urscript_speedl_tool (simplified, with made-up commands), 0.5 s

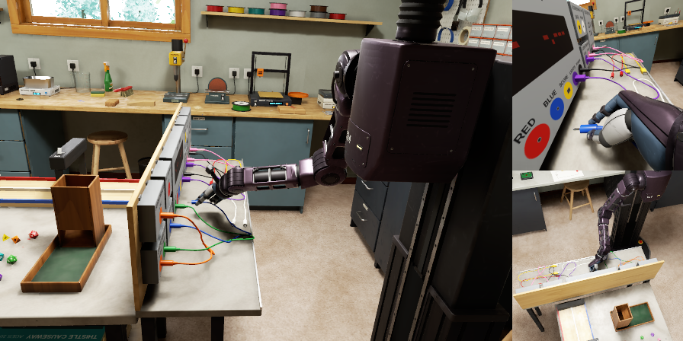R -154 560 1091, -73 68 0, 12 13 98, 1, tips 11 28 105, 18 46 107, 6 38 53, -8 35 48, -18 34 43. Base. Camera 611, 2 38 93, 100 -6 0

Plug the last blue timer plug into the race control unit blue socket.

speedl(in_tool([0.050, 0.030, -0.022, 0.53, 0.00, -0.18]), a=5)
rq_move(255)
set_thumb([0.007, 0.003, -0.002])
set_index([0.000, 0.004, 0.000])
set_middle([0.000, 0.000, 0.000])
set_ring([0.000, 0.002, -0.002])
set_little([-0.001, 0.003, -0.003])
set_base([0.000, 0.000, 0.000])
